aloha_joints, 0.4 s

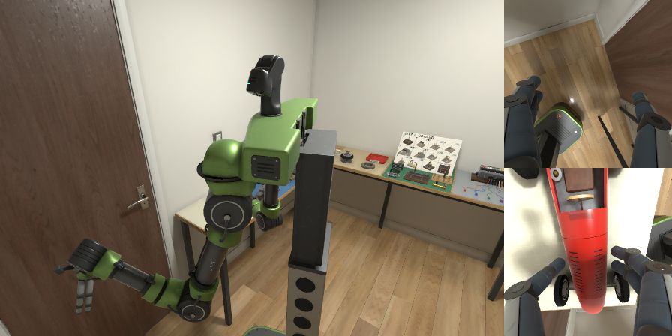R joints 42 -2 103 16 -64 157, 423 -487 849, 1 2 -100, -94 35 0, 66, tips 0 -42 145, 12 40 146, -12 41 146. L joints 19 14 116 34 -91 122, 588 336 1053, 29 13 -95, 69 -71 11, 126, tips 0 75 145, 12 -74 147, -12 -74 147. Torso joints 681. Base. Camera -164 738 1786, 30 -85 -42, -95 -32 -3
[0.334, 0.244, 2.019, 0.589, -1.587, 2.136, 1.00, 0.000, 0.075, 0.145, 0.012, -0.074, 0.147, -0.012, -0.074, 0.147, 0.734, -0.035, 1.790, 0.285, -1.113, 2.735, 0.52, 0.000, -0.042, 0.145, 0.012, 0.040, 0.146, -0.012, 0.041, 0.146, 0.681, 0.000, 0.000, 0.000]

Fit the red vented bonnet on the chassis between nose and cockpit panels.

[0.334, 0.244, 2.019, 0.589, -1.588, 2.136, 1.00, 0.000, 0.075, 0.145, 0.012, -0.074, 0.147, -0.012, -0.074, 0.147, 0.733, -0.032, 1.896, 0.272, -1.203, 2.765, 0.53, 0.000, -0.043, 0.145, 0.012, 0.041, 0.146, -0.012, 0.041, 0.146, 0.681, 0.000, 0.000, 0.000]
